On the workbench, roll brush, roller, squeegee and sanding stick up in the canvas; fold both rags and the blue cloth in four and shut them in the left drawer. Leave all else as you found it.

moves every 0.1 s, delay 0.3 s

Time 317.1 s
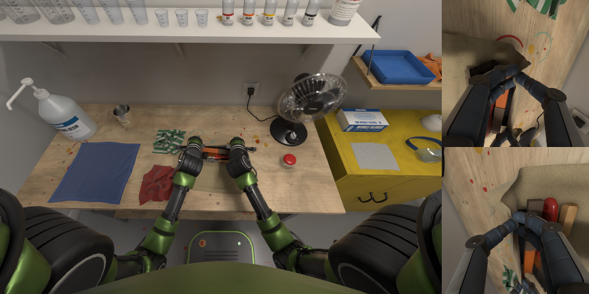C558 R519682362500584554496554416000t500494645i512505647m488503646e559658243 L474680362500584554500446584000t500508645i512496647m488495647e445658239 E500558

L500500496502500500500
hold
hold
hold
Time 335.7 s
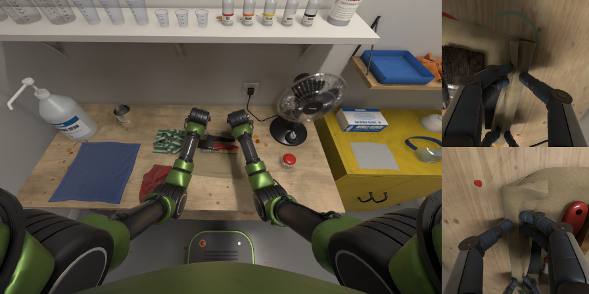C558 R521689391500599511496511401008t500488643i512514646m488514646e545648286 L479689394500599511497489599012t500514645i512486647m488484647e458648288 E500558

R500505500 L500505500
R500503500m500497500 L500504500m500506498
R501502500 L500503500m500506498
R501501499i500496499 L500502499m500506498
Rt500503500m500496499
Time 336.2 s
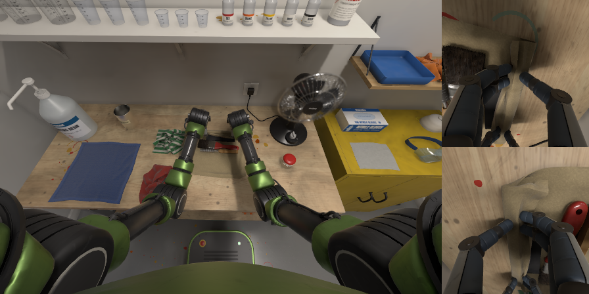C558 R521689391500599511496511401009t500488643i512515646m488514646e545648286 L479689394500599511497489599013t500515646i512486647m488485647e458648288 E500558

Rt500504499i500495499
Rt500505498i500495498m500496498
Rt500506498i500494498m500495498 Lt500501500
R500502499t500507497i500493498m500494498
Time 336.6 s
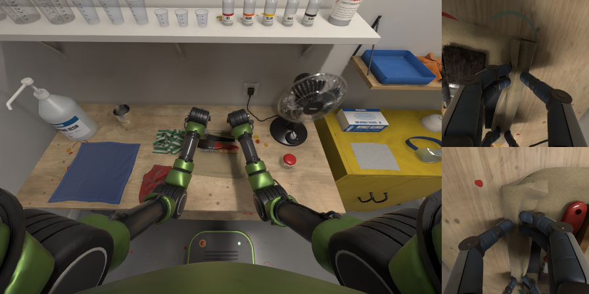C558 R521689390500599511496511401008t500488644i512514646m488513646e545648285 L479688393500599511497489599013t500516646i512486647m488486647e458648287 E500558

Rt500503499i500496499m500497499 Lt500498500i500501500m500505499
Rt500502500i500498500m500498500 Lt500494500i500505500m500505500
Lt500496499
Ri500497499 Lt500499499i500506500m500500499
Rt500504499i500495499m500497499 Li500506500m500500499
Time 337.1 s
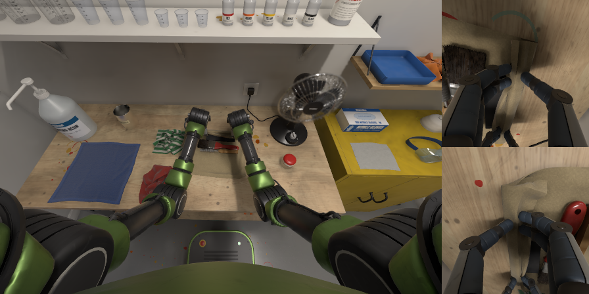C558 R521689390500599511496511401007t500488644i512513646m488512645e545648285 L479688393500599511497489599013t500517646i512486647m488488646e458648287 E500558

Rm500496498 Li500506499
Rt500505498i500494498m500495498 Li500507499
Rt500504499i500495499m500496499 Li500507499
Rt500502499i500497499m500498500 Lt500492497i500507497m500505498
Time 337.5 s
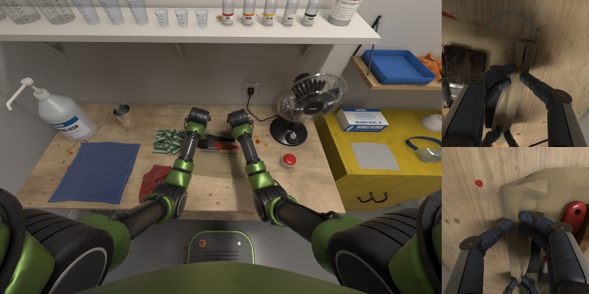C558 R521689390500599511496511401007t500488644i512513646m488513646e545648285 L479688393500599511497489599010t500515646i512491647m488487647e458648287 E500558

Lt500480491i500516492m500515494
Rt500503499i500496499m500497499 Lt500470483i500525485m500523489
Rt500504499 Lt500470482i500525485m500523489
Rt500505499i500495499m500496499 Lt500478487i500520488m500519490
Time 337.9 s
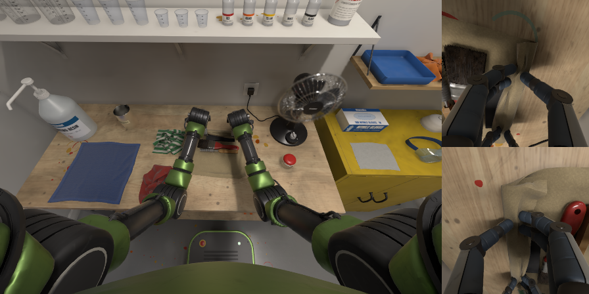C558 R521688390500599511496511401007t500488644i512513646m488512646e545648285 L479688393500599511497489599008t500516645i512493648m488488646e458648287 E500558

Rt500506498i500494498 Lt500478487i500521488m500519491
Ri500493497m500495498 Lt500477487
Rt500507497i500493497m500494498 Lt500477486i500522487m500520490
Rt500508497i500492497 Lt500476485
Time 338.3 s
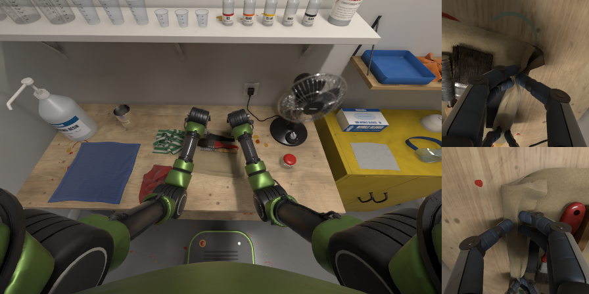C558 R521688390500599511496511401007t500488644i512513647m488512646e545648285 L479688393500599511497489599000t500508642i512497645m488492645e458648287 E500558

Rt500507498m500494498
Rt500502500i500497499m500498499
Rt500501500
hold
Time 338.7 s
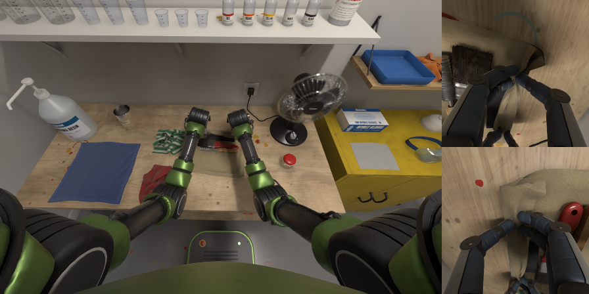C558 R521688391500599511496511401004t500490643i512512646m488511646e545648286 L479688393500599511498489599000t500508642i512497645m488492645e458648287 E500558

Rt500503499
Rt500504499i500496499m500497499
Ri500495498m500496499
Rt500504498 Li500523487
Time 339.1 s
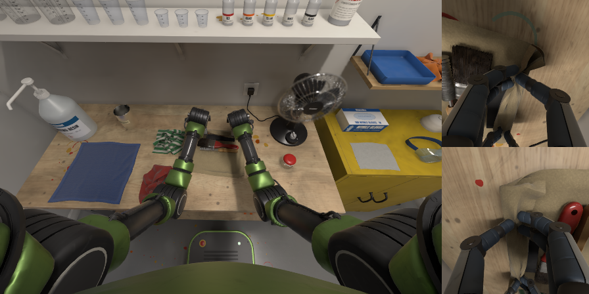C558 R521688391500599511496511401004t500489644i512511646m488511645e545648285 L479688393500599511498489599000t500508642i512497645m488492645e458648287 E500558

Rt500505498i500494498m500496499
R501499499t500506498i500494498m500495498 L500498499
R501495500t500505498i500494498 L500495500
R501492501t500505498i500494498m500495498 L500491501
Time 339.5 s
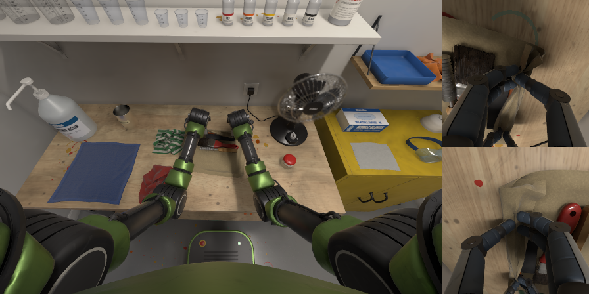C558 R521689390500599510496510401000t500492643i512510645m488509645e545648285 L479689393500599511497489599000t500508642i512497645m488496643e458648286 E500558

R500489501t500506498i500494498 L500489501
R500488501t500507497i500494498m500495498 L500489501
R500488501i500493497m500494498 L500489500
R500491500t500508496i500492497m500493498 L500491500
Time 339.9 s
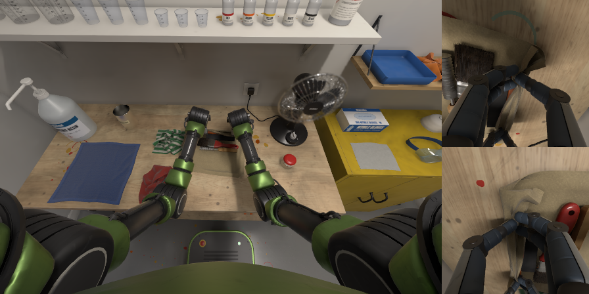C558 R521687390500599510496510401000t500494642i512507644m488506644e545648285 L479687393500599510497490599000t500508642i512497645m488496643e458648286 E500558

Rt500509495i500491496m500493497 L500494500
Rt500510495i500490496m500492497
Rt500511495
Rt500512494i500489496m500491496
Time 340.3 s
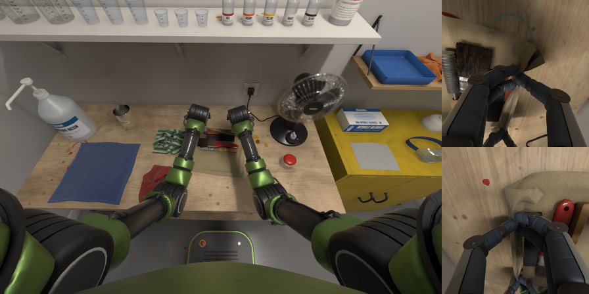C558 R521684391500599510496510401000t500495642i512507645m488505644e545648286 L479684393500599510497490599000t500508642i512497645m488496643e458647287 E500558

Rt500513493i500488495
R500498502t500514493m500490496 L499498502
R501496506501500500500t500514492i500487494m500489495 L499496506501500500500
R501495513502500500500t500515492 L500495512502500500500
R501496519503500500500t500516491i500486493m500488494 L500496517503500500500
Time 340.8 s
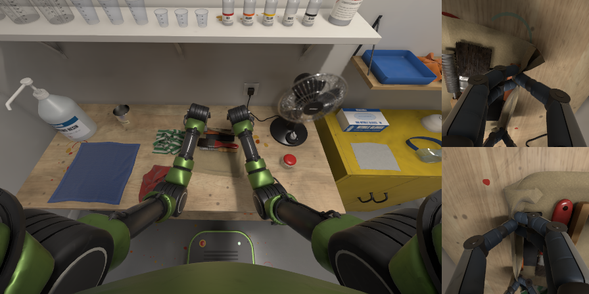C558 R521684391500599510496510401000t500495642i512507645m488505644e545648286 L479684393500599510497490599000t500508642i512497645m488496643e458647287 E500558

R500499523504500500500t500517491i500485493m500487494 L500499520503500500500
R500503524504500500500t500517490m500487493 L500502522504500500500
R500506524504500500500t500518489i500484492m500486493 L500506522504500500500
R501509522504500500500t500519489i500483492 L500509521504500500500
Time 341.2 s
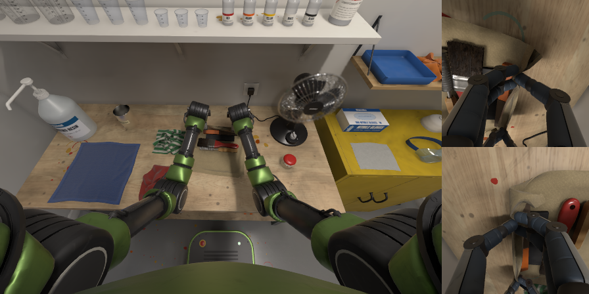C558 R521683395500599512496512401000t500495642i512507645m488505644e544646289 L479683397500599512497488599000t500508642i512497645m488496643e459645290 E500558

R500510520504500500500m500485492 L500510519504500500500
R500511517504500500500t500520488i500482491m500484492 L500510515504500500500
R500509514t500521487 L500509512504500500500
R501507510503500500500i500481490m500483491 L500508508
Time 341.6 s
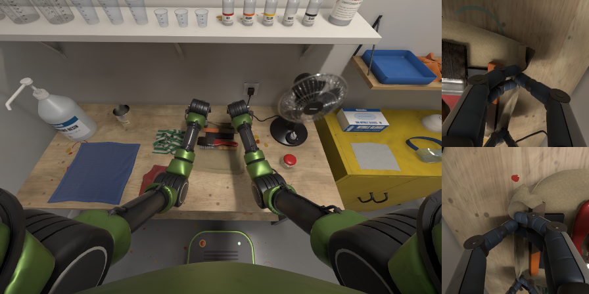C558 R521685404500599516496516401000t500495642i512506645m488505644e543643294 L479685405500599516497484599000t500508642i512497645m488496643e459642295 E500558

R501504506t500522486 L500505505
Rm500482490
Rt500523485i500480489
Ri500479489m500481490
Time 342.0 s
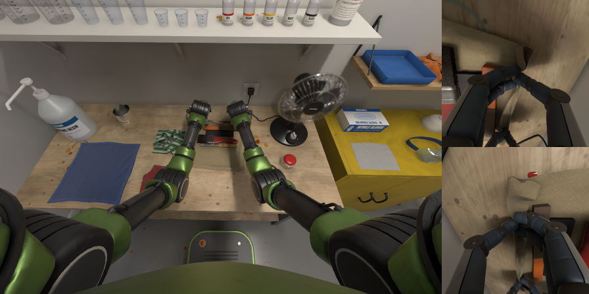C558 R521688409500598520496520402000t500495642i512506645m488505644e543641297 L479688410500598520497480598000t500508642i512497645m488496643e460641297 E500558

Rt500524484m500481489
hold
hold
hold
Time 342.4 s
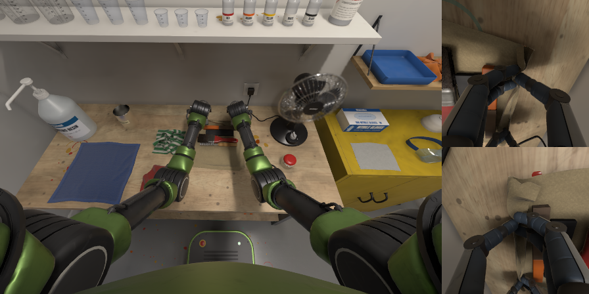C558 R521689410500598521496521402000t500495642i512506645m488505644e543640297 L479689411500598520497480598000t500508642i512497645m488496643e460640298 E500558

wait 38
Rt500523485i500480489m500482490 Lt500477486i500522487m500515492
R500499500t500513492i500489494m500491495 L500498500t500486493i500511493m500506497
Rt500494500i500506500m500507500 L500497500501500500500t500504500i500493499m500491501
R500498501500501501500t500482503i500516502m500517502 Lt500515503i500482501m500482503
R500498501t500479504i500518502m500519503 L499497500t500518504i500480502m500481503
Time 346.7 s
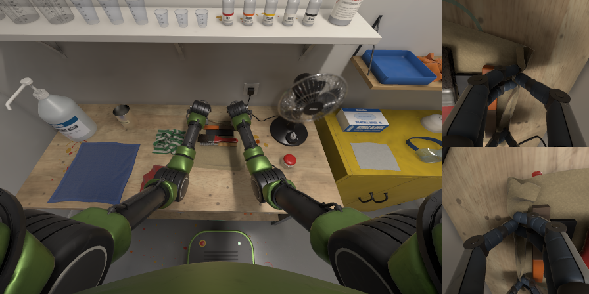C558 R521689410500598521496521402000t500495642i512506645m488504644e543640297 L479689411500598520497480598000t500508642i512497645m488496643e460640298 E500558

R500497501t500485503i500513502 L500497500m500487502
R500497500499500500500t500494501i500505501m500506501 L500497501499499500500t500505501i500494500m500495501
R500497500t500499500i500502500m500501500 L500497500i500498500
L500498500499500500500
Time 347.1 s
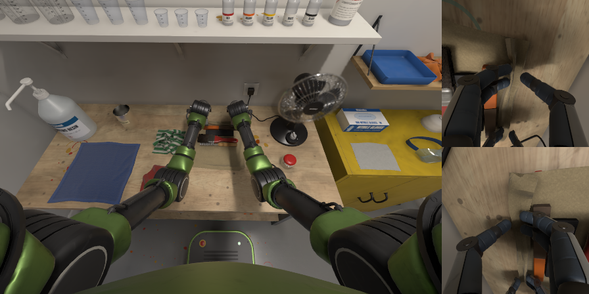C558 R521689411500598521495521402019t500481645i512518646m488518646e543640298 L479689411500598521497479598020t500519644i512483646m488482646e460640298 E500558

R500498500 L500498499
R500498500
R500498500499500500500 L500498499i500501500
Ri500499500
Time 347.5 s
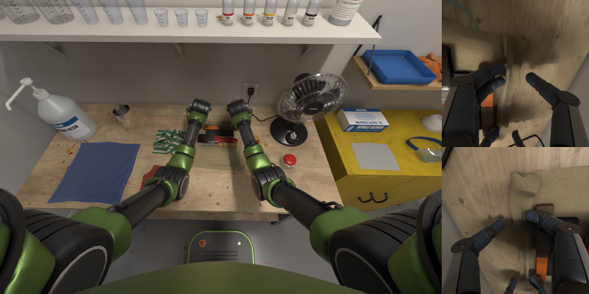C558 R521688411500598520495520402030t500475645i512523647m488523647e543639299 L479688412500598520497480598031t500525645i512477646m488477647e460640299 E500558

R500498499
hold
hold
hold
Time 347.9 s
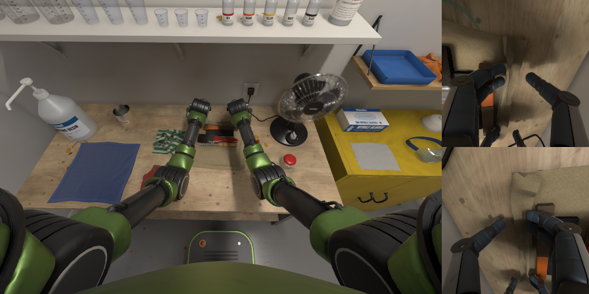C558 R521688412500598519495519402030t500475645i512523646m488523647e543639300 L479687412500598520497480598031t500525645i512477646m488477647e460639299 E500558

R503491497499500500500 L498491497498500500500
R505483495498500500500 L495483495496500500500
R507476494497499500500 L493476493495500500500
R507477494496499499500 L494476493496500500500
R505483495 L496483495497500500500
